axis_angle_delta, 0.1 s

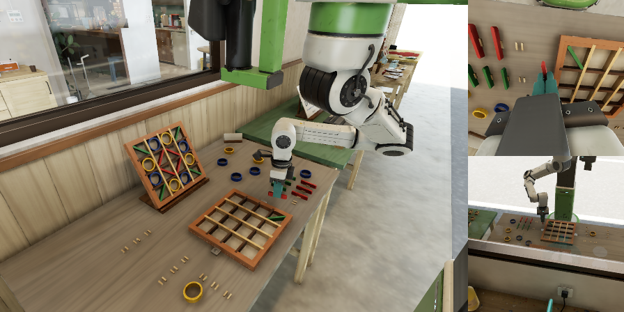R 472 -110 71, -2 -2 -100, -29 96 -1, 6. Base. Camera 175 571 650, 51 -70 -51, -80 -60 2

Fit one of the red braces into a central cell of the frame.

position: 2.4 3.8 0.1; rotation: -0.05 0.07 1.00 8.5; gripper: 0.0
